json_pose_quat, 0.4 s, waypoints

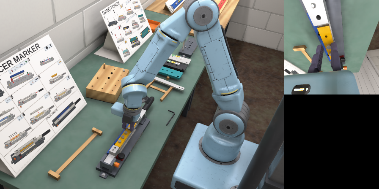R 396 139 929, 0 0 -100, -100 -1 0, 21. Base. Camera 85 862 1717, 28 -73 -62, -90 -42 9
{"arm": {"position": [0.396, 0.139, 0.929], "rotation": [0.001, -0.712, 0.702, 0.001], "gripper": 0.021}, "base": [0.000, 0.000, 0.000]}

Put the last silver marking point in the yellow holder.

{"arm": {"position": [0.466, 0.013, 0.961], "rotation": [0.002, -0.700, 0.714, 0.001]}}
